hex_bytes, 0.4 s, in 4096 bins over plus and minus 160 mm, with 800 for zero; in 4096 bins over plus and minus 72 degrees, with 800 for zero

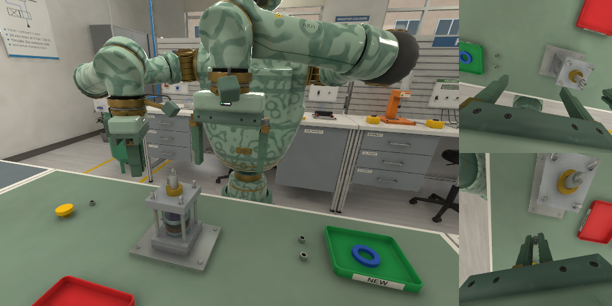R -195 202 411, -1 100 0, 18 0 -98, 12. L 2 153 351, 1 100 1, -97 0 25, 104. Base. Camera 351, 1 37 93, 100 -2 0

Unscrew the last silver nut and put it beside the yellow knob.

5616D69D78067FB9C1FFD8D1BED8028008008000D0800800800
